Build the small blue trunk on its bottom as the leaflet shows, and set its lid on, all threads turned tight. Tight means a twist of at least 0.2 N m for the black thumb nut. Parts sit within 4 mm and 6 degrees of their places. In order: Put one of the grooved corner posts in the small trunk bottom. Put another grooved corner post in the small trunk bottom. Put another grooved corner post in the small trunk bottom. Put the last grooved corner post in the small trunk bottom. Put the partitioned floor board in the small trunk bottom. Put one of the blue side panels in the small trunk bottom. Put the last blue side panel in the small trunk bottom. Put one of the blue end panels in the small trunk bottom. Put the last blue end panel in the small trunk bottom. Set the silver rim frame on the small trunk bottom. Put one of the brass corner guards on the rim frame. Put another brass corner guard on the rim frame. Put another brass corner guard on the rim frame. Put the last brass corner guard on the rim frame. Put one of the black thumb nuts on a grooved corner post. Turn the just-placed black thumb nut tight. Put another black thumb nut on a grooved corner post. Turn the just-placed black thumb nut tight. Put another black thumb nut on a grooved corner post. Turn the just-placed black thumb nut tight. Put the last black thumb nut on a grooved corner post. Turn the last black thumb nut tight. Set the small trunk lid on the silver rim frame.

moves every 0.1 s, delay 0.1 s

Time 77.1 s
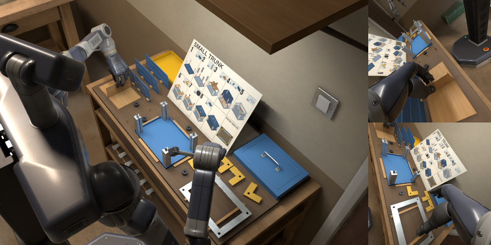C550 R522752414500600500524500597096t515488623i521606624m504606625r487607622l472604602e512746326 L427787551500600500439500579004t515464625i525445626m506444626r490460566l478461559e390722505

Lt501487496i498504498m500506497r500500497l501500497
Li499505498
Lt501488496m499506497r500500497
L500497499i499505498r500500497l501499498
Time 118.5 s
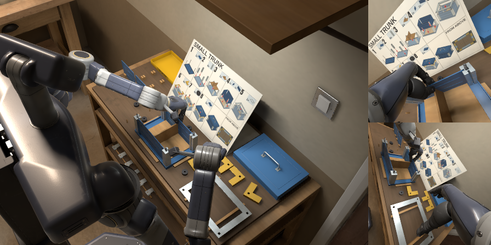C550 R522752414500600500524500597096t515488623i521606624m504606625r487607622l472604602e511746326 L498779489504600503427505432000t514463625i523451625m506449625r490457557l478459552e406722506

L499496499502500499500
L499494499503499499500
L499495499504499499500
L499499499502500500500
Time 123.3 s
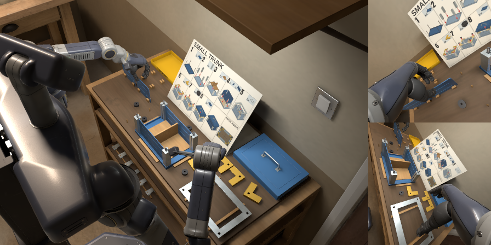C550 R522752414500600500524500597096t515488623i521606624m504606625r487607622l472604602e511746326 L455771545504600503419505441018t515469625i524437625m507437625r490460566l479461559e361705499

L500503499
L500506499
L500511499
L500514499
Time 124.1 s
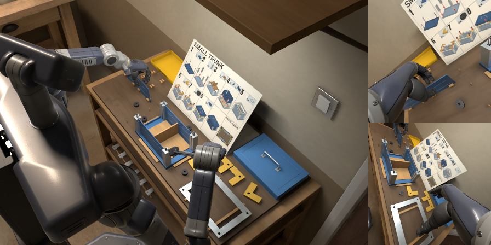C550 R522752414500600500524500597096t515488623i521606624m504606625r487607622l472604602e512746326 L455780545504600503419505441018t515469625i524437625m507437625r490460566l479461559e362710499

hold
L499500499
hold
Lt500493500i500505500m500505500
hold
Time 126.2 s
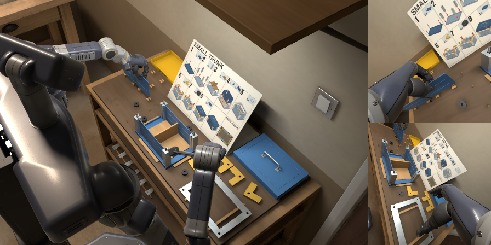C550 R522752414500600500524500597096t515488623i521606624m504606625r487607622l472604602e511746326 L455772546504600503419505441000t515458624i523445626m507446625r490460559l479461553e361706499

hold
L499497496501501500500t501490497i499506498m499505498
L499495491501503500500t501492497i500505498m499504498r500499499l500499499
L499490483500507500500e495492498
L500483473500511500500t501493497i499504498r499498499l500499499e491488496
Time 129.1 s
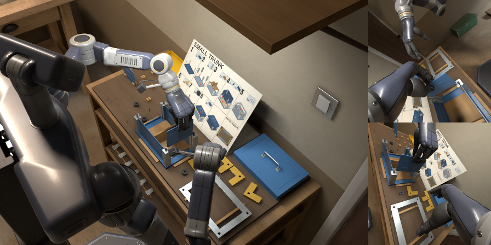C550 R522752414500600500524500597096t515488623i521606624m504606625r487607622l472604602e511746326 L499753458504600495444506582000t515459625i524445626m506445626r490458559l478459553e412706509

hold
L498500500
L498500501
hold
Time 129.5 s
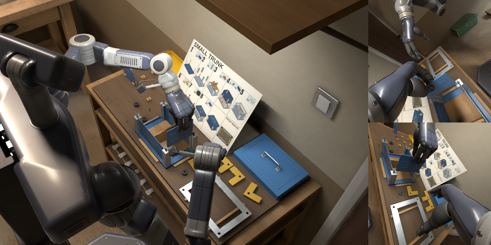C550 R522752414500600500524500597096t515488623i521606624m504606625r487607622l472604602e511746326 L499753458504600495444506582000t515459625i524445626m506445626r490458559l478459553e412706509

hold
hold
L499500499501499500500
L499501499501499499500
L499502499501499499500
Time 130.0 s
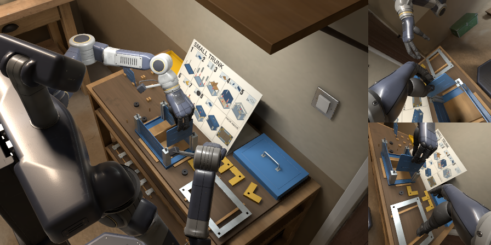C550 R522752414500600500524500597096t515488623i521606624m504606625r487607622l472604602e511746326 L499753458505600496443506582000t515459625i524445626m506445626r490458559l478459553e411706509

L499504499501499499500
L499506499500499499500m500504498
L499507499
L499505499
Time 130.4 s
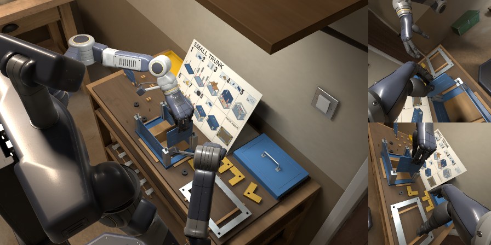C550 R522752414500600500524500597096t515488623i521606624m504606625r487607622l472604602e511746326 L499756458506600497442506581000t515459625i524445626m507445625r490458559l478459553e411708509

L499503499
hold
hold
hold
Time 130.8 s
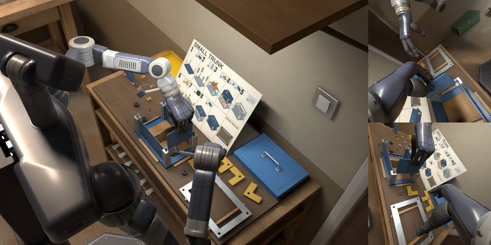C550 R522752414500600500524500597096t515488623i521606624m504606625r487607622l472604602e511746326 L499757458506600496442506581000t515459625i524445626m507446625r490458559l478459553e410708509

L499504500
L499510500
L500518500e502507498
L500525499e501509498
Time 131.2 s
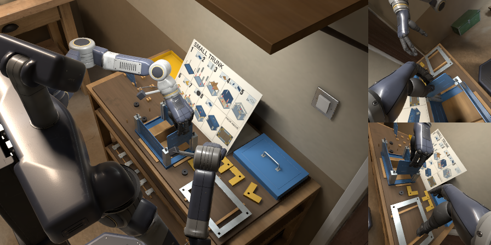C550 R522752414500600500524500597096t515488623i521606624m504606625r487607622l472604602e511746326 L499762458506600497442506581000t515459625i524445626m507446625r490458559l478459553e410710508

L499528499
L499528499501501500500
L499524499
L499520499
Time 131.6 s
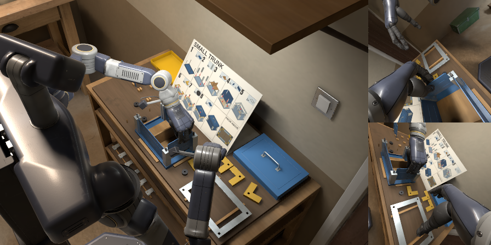C550 R522752414500600500524500597096t515488623i521606624m504606625r487607622l472604602e511746326 L499774458506600497443506582000t515459625i524445626m507446625r490458559l478459553e411717507

L499514500500500500500
L499510499
L499506500
L499503500
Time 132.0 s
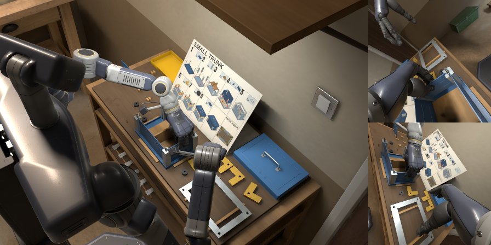C550 R522752414500600500524500597096t515488623i521606624m504606625r487607622l472604602e511746326 L499779458505600497443506582000t515459625i524445626m507446625r490458559l478459553e411720506

L499501500
L499500499
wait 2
Lt500497499i500501499m500502499
Lt501500500i500500501m500501500
Lt500501500i500498500m500498500
Lt500503500i500497500m500497500
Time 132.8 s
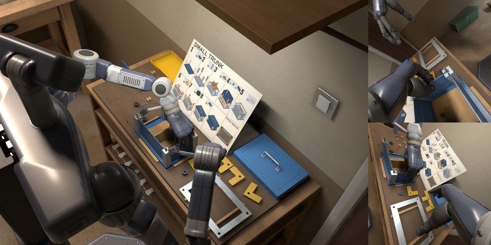C550 R522752414500600500524500597096t515488623i521606624m504606625r487607622l472604602e511746326 L499780458506600497443506582000t515460625i524445626m507445626r490458559l478459553e411720506

Lt500504500i500496499m500496500
Lt500507500i500494500m500494500r500500502l500500501
Li500497500m500496500r500500503l501502503
Li500498500r500499503
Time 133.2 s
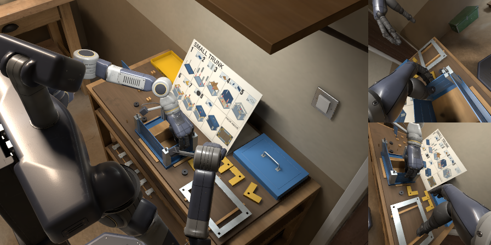C550 R522752414500600500524500597096t515488623i521606624m504606625r487607622l472604602e511746326 L499780458505600497443506582012t515466625i524439625m507439625r490458560l478460554e411720506

Lr500500502l501501503
Lr500500502l500500502
L499497500t500503500i500498500m499498500l500500502
L499491500r500500502l500500502e502493502
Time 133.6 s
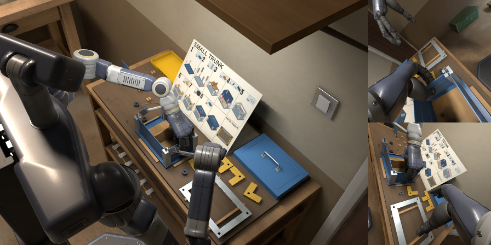C550 R522752414500600500524500597096t515488623i521606624m504606625r487607622l472604602e511746326 L499779458505600497443506582014t515468625i524439625m507438625r490458563l479461558e411720506

L498484502500499500500i500498500e499488504
L495478506500497500500m500499500r500501501
L490476514500494500500r500501501l500500501
L485479524500490500500
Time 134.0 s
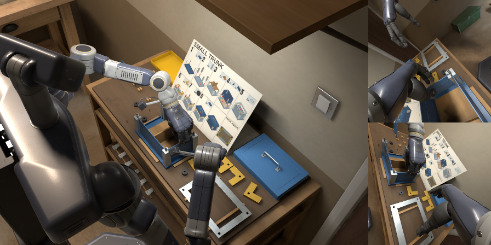C550 R522752414500600500524500597096t515488623i521606624m504606625r487607622l472604602e511746326 L497771462506600497439505579018t515470625i524437625m506437625r490459565l479461559e407715508

L480486534499486501500r500501501e466490504
L476494542499483501500e460492501
L474499545500482501500e458497497
L473500546500481501500e459499494
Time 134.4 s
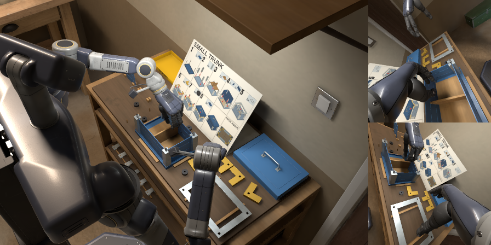C550 R522752414500600500524500597096t515488623i521606624m504606625r487607622l472604602e511746326 L487767479505600498421505561018t515470625i524437625m506436625r490460566l479461560e389712508

L473500546500481501500e462497493
L473500546500482501500e466495492
L474501546500482500500e469498490
L474502546500481500500e472500489
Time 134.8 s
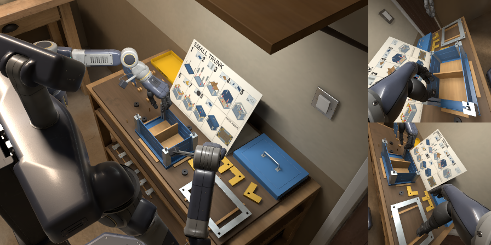C550 R522752414500600500524500597096t515488623i521606624m504606625r487607622l472604602e511746326 L476768501505600499407505536018t515470625i524437625m506436625r490460566l479461560e373711504

L473502545500481501500e477499490
L473502545500481501500e480497491
L474502546500481500500e484497492
L474501546501481500500e487498493
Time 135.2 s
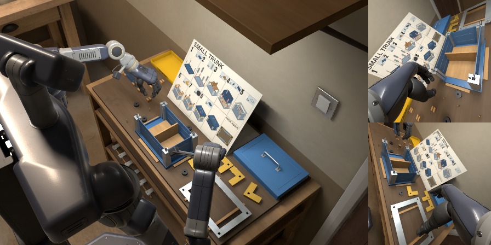C550 R522752414500600500524500597096t515488623i521606624m504606625r487607622l472604602e511746326 L465769519505600499401505511018t515470625i524437625m506436625r490460566l479461560e365710501

L473501546501481501500e489498494
L473502546500482500500e493498496
L474501546500482500500
L474501545501481500500
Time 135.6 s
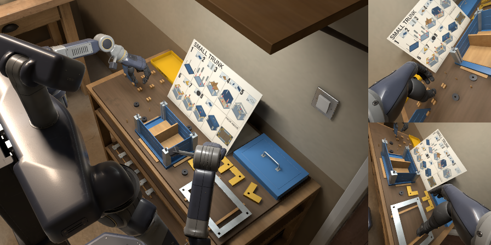C550 R522752414500600500524500597096t515488623i521606624m504606625r487607622l472604602e511746326 L453770540505600500402505482018t515470625i524437625m506436625r490460566l479461560e360710498

L474501545501481500500e499498500
L473502545500481500500e503497503
L476501542500483500500e505497504
L480501535501485500500
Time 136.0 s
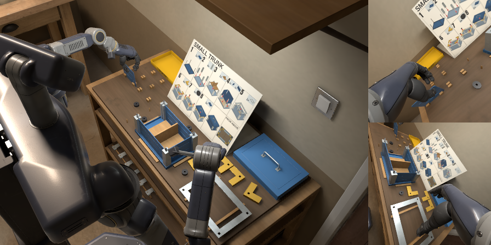C550 R522752414500600500524500597096t515488623i521606624m504606625r487607622l472604602e512746326 L441771563504600501412505452018t515470625i524437625m506436625r490460566l479461560e360709498

L484500526501489500500
L490500515501493500500
L495500506
L498499501500499501500
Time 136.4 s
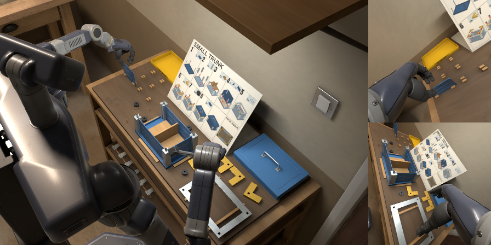C550 R522752414500600500524500597096t515488623i521606624m504606625r487607622l472604602e512746326 L436771571504600503419505442018t515470625i524437625m506436625r490460566l479461560e361709498

hold
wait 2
L500499499
hold
L500502499501500499500
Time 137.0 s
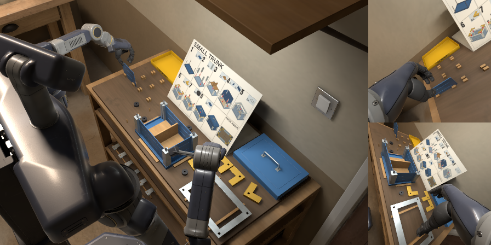C550 R522752414500600500524500597096t515488623i521606624m504606625r487607622l472604602e512746326 L436771572503600502419504442018t515470625i524437625m506436625r490460566l479461560e362709499

L500506499
L500510499
L501513499
L501515499e504506500
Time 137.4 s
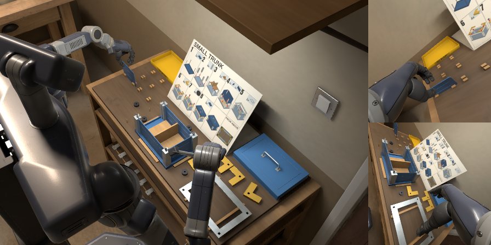C550 R522752414500600500524500597096t515488623i521606624m504606625r487607622l472604602e512746326 L436774572504600503419505442018t515470625i524437625m506436625r490460566l479461560e362711498

L500513499
L500508499
L500504499
L500501499
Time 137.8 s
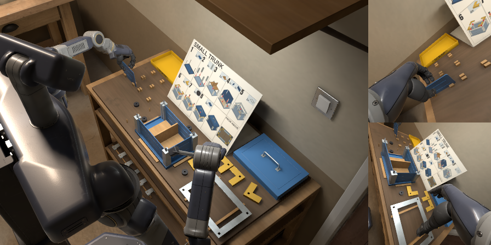C550 R522752414500600500524500597096t515488623i521606624m504606625r487607622l472604602e511746326 L436780572504600503419505442018t515470625i524437625m506436625r490460566l479461560e363714498

hold
hold
Lt500494500i500505500m500505500
hold
Lt500494500i500505500m500505500
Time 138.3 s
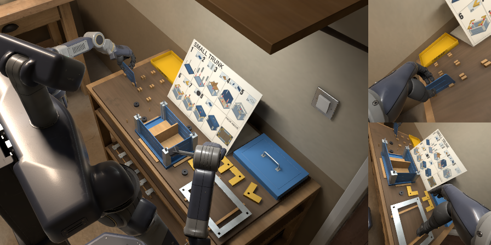C550 R522752414500600500524500597096t515488623i521606624m504606625r487607622l472604602e511746326 L436781572504600503419505442014t515468625i524439625m506439626r490460566l479461560e363714498

Lt500494500i500505500m500505500
Lt500494500i500505500m500505500
Lt500494500i500505500m500505500
Li500506500m500505500
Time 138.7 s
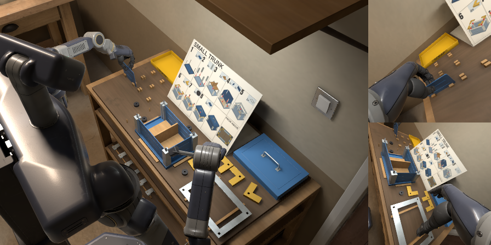C550 R522752414500600500524500597096t515488623i521606624m504606625r487607622l472604602e511746326 L436781572504600503419505442001t515461625i524445626m506445626r490460566l479461560e363714498

Lt501494498i499502499m500502499
Lt501490496i498503498m500503498r500500498l500499498
Lt502486494i498504497m500504496r500500497l501500497
Lt501488495
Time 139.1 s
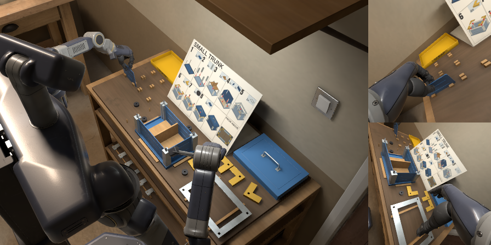C550 R522752414500600500524500597096t515488623i521606624m504606625r487607622l472604602e511746326 L436781572504600503419505442000t515459625i524446626m506446626r490460565l478461559e363714498

Lt501488496i499507498m499506497r500500497l501499497
L499496498r500500497l501500498
L499492498l500500498
L499488499r500500497l500500498
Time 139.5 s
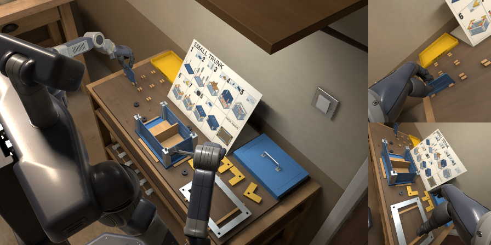C550 R522752414500600500524500597096t515488623i521606624m504606625r487607622l472604602e511746326 L436780572504600503419505442000t515459624i524446626m506446625r490460561l479460555e363714498

L500484499
L500483499r500499497l500499498
L500484499
L500489498
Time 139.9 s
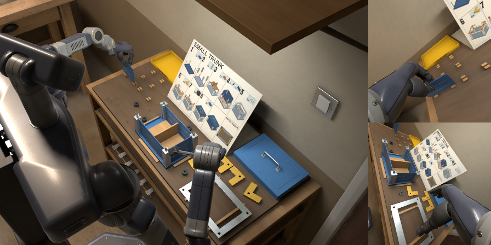C550 R522752414500600500524500597096t515488623i521606624m504606625r487607622l472604602e511746326 L436774572504600503419505442000t515459624i524446626m506446625r490459558l479460553e362710499

L500495498r499499498l500499498
hold
hold
hold
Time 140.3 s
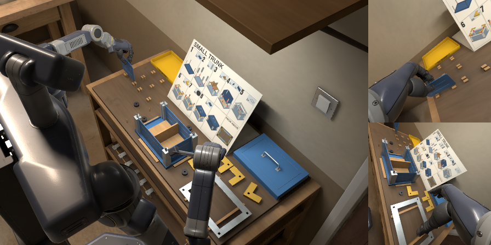C550 R522752414500600500524500597096t515488623i521606624m504606625r487607622l472604602e511746326 L436772572504600503419505442000t515459624i524446626m506446625r490458556l478459551e362710499

hold
L501498498
hold
L500498498
hold
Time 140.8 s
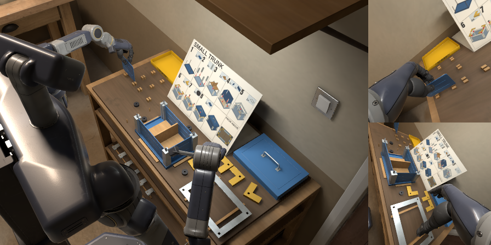C550 R522752414500600500524500597096t515488623i521606624m504606625r487607622l472604602e511746326 L437772572504600503419505442000t515459624i524446626m506446625r490458556l478459551e362710499

hold
L502496494500502500500e500496501
L505494488500506500500t501490497i499505498m500504498r500498500e498497499
L509490479500513500500t501491497e497499498
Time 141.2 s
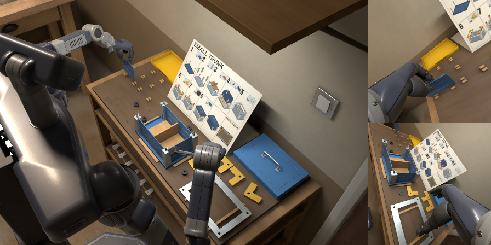C550 R522752414500600500524500597096t515488623i521606624m504606625r487607622l472604602e511746326 L438771570504600503417505445000t515459625i524446626m506446625r490458556l478459551e361709498

L513486469500519501500t501492498m500504499r500499500e497497499
L516481461500524501500l500500501e497496499
L519479455500527501500t501493498i499504499m500504499r500501501e499497500
L521478453500529501500e504498503
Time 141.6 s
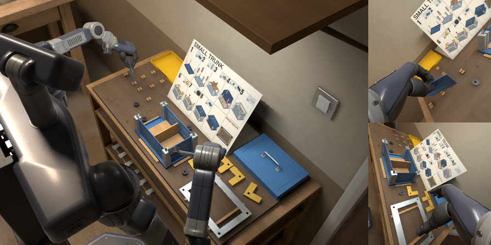C550 R522752414500600500524500597096t515488623i521606624m504606625r487607622l472604602e512746326 L445763554504600502403504477000t515459625i524447626m506446626r490457556l478459551e359708498

L521479453499529501500l501500501e507496505
L521480453499529500500r500500501e510495507
L521482453499529500500i499503498e514496509
L521486452498530500500e517498510
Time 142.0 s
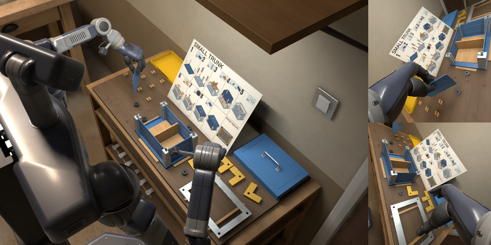C550 R522752414500600500524500597096t515488623i521606624m504606625r487607622l472604602e511746326 L454755533503600500402503521000t515459625i524447626m507446626r490458558l479459552e363706500

L521490452498530500500l500501501e521500511
L521494452499530500500e525500512
L521498452499530500500e526502511
L518499458499526500500e527503510
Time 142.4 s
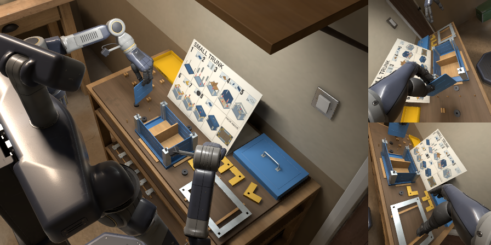C550 R522752414500600500524500597096t515488623i521606624m504606625r487607622l472604602e511746326 L464752512502600497422504563000t515459625i524446625m507446626r490458558l478460553e373706505

L515499465499521500500e524502508
L509499476499514500500e519500506
L505499486499508500500
L502499494500504499500
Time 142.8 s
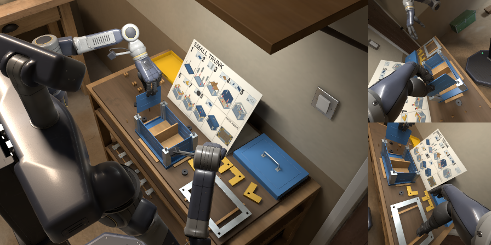C550 R522752414500600500524500597096t515488623i521606624m504606625r487607622l472604602e512746326 L468752501501600496439504579000t515459625i524446625m507446626r490458558l478460553e380706507

hold
hold
hold
hold
L499500499
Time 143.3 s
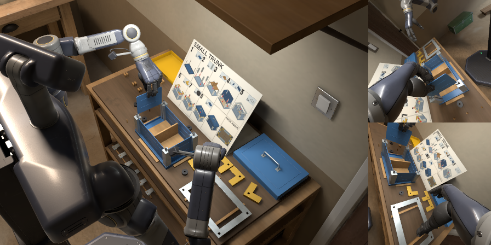C550 R522752414500600500524500597096t515488623i521606624m504606625r487607622l472604602e511746326 L469752501502600496440505580000t515459625i524446625m507446626r490458558l478460553e381706507

hold
hold
hold
L499500499501500499500
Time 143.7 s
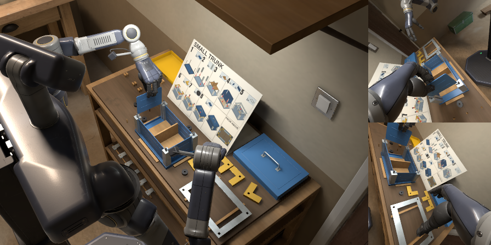C550 R522752414500600500524500597096t515488623i521606624m504606625r487607622l472604602e511746326 L469753501502600496440505580000t515459625i524446625m507446626r490458558l478460553e381706507

L499501499502499497500
L499501499502499496500
L498501498502500497500
hold
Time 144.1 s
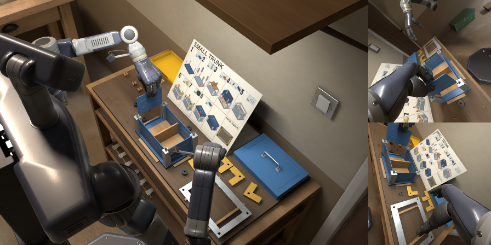C550 R522752414500600500524500597096t515488623i521606624m504606625r487607622l472604602e511746326 L468753501507600499440505580000t515459625i524446625m507446626r490458558l478460553e378708506

hold
hold
L500500499
L500501499
L499502499501500499500
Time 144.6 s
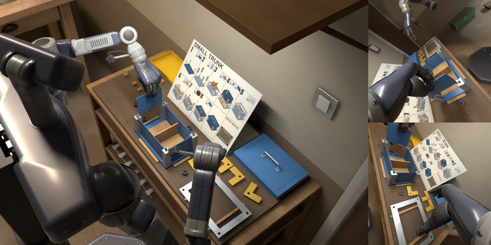C550 R522752414500600500524500597096t515488623i521606624m504606625r487607622l472604602e512746326 L468754501507600499440505580000t515459625i524446625m507446626r490458558l478460553e378708506

L499503499t501494498i499503499m499505497r500501501
L499504499
L499505499
L499505499
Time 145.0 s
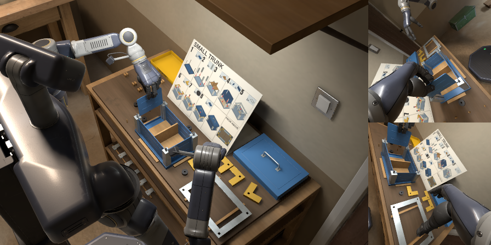C550 R522752414500600500524500597096t515488623i521606624m504606625r487607622l472604602e512746326 L468756501508600500440505580000t515459625i524446625m506446625r490459559l478460553e377710506

L499503499m500503498
L499502498
hold
hold
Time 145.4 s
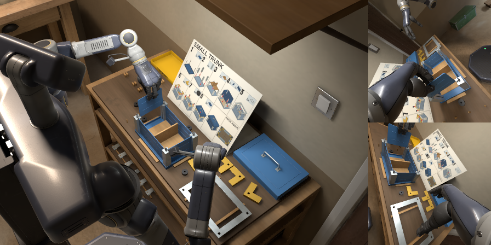C550 R522752414500600500524500597096t515488623i521606624m504606625r487607622l472604602e511746326 L469757501508600500440505580000t515460625i524446625m506447625r490459559l478460553e378710506

hold
L499497499
L499494499
L499492499
L499492498
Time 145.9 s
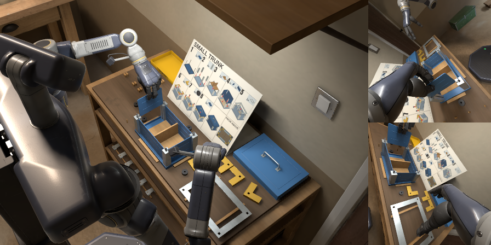C550 R522752414500600500524500597096t515488623i521606624m504606625r487607622l472604602e511746326 L469756501508600500440505580000t515460625i524446625m506446625r490459559l478460553e378710506

hold
hold
hold
L499499499501501501500
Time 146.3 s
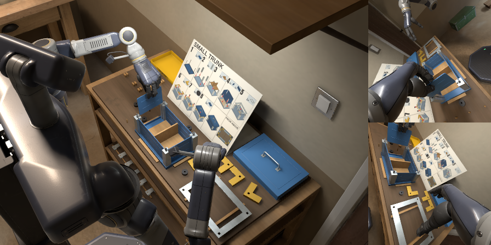C550 R522752414500600500524500597096t515488623i521606624m504606625r487607622l472604602e512746326 L468754501508600500440505580000t515460625i524446625m506446625r490459559l478460553e378709506

L499500499501502502500e506493503
L500500499501503502500
L500500498501503501500
hold
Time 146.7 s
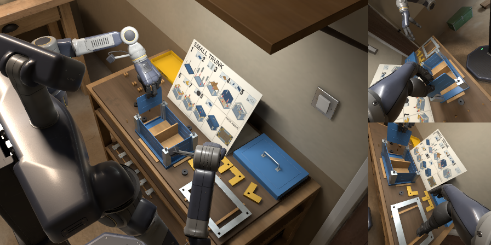C550 R522752414500600500524500597096t515488623i521606624m504606625r487607622l472604602e511746326 L468754501505600501443502582000t515460625i524446625m506446625r490459559l478460553e379707507

Lt501492497m500502499
L499499499
hold
hold
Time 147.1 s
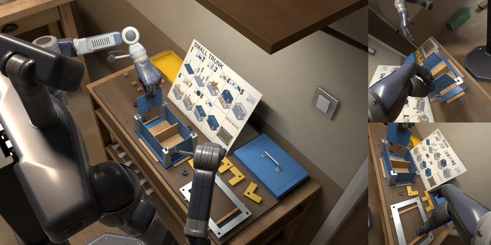C550 R522752414500600500524500597096t515488623i521606624m504606625r487607622l472604602e511746326 L468754501505600501443502582000t515459624i524446625m506446625r490459559l478460553e379707507

hold
L499500499
L499502499
L499503499500499500500
L499505499
